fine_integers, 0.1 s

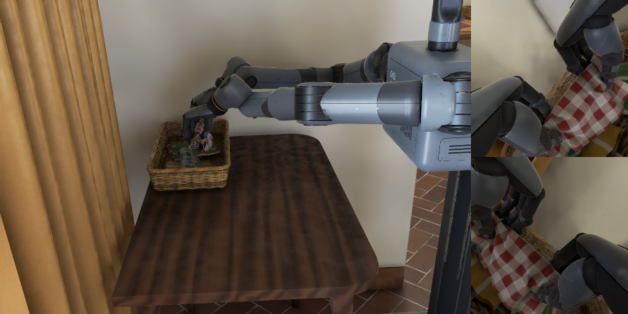R 626 -412 122, 16 1 -99, 98 15 16, 6, tips 16 34 124, 24 58 125, 6 55 123, -13 54 121. L 638 -301 124, 18 -11 -98, -89 42 -21, 6, tips 18 -34 123, 25 -61 126, 6 -54 123, -13 -51 121. Base. Camera 538 1063 648, -1 -92 -40, -100 3 -4
62593,-41182,12206,19702,22878,1673,614,1630,3391,12407,2449,5808,12477,560,5504,12323,-1317,5382,12119,63807,-30145,12412,-16243,25641,-2849,649,1823,-3433,12330,2473,-6090,12559,560,-5375,12307,-1290,-5080,12107,0,0,0

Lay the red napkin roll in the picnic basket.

63045,-41064,10880,19624,22849,1729,0,1842,4736,11989,2354,5155,12244,560,5493,12323,-1330,5140,11999,64111,-30311,11088,-16138,25673,-2899,55,1841,-4513,11998,2382,-5002,12204,560,-5405,12312,-1298,-5072,12108,0,-1,0
